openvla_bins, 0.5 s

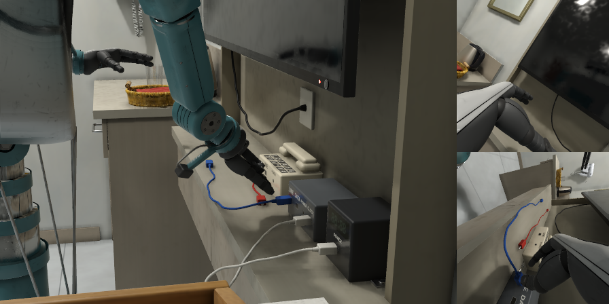R 70 61 1136, 69 70 20, -4 -24 97, 11, tips 15 28 124, 16 65 125, 6 44 74. L -243 -227 1588, 85 30 -42, -51 32 -80, 96, tips 15 12 123, 21 -106 124, 4 -106 125. Base. Camera 405, 0 -97 -25

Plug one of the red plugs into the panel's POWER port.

105 120 139 126 196 144 32 128 128 128 128 128 128 128 128 128 128 128 128 128 128 128 255 128 128 128 128 128 128 128 128 128 128 128 128
